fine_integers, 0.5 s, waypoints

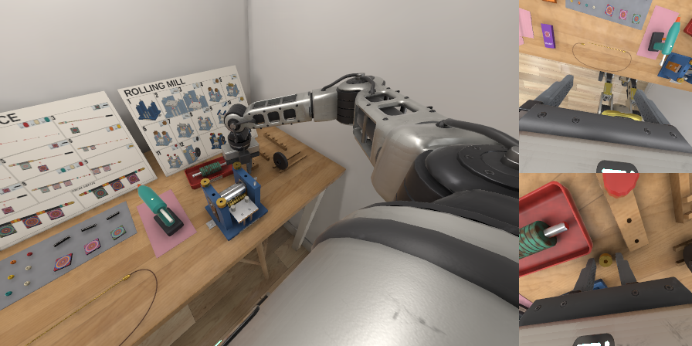R 473 -286 22, 0 0 -100, -27 -96 0, 36. L 342 207 351, 0 0 -100, 0 -100 0, 110. Base. Head -40 46. Camera 102 -52 467, 53 -45 -72, -64 -77 0
47261,-28551,2180,31121,-4209,-28,3600,34243,20684,35144,31413,21,7,11000,0,0,0,-6990,8038

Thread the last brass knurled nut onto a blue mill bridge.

47241,-28536,1435,31122,-4199,8,0,34253,20692,35143,31413,22,10,11000,-2,-1,2,-6984,8037
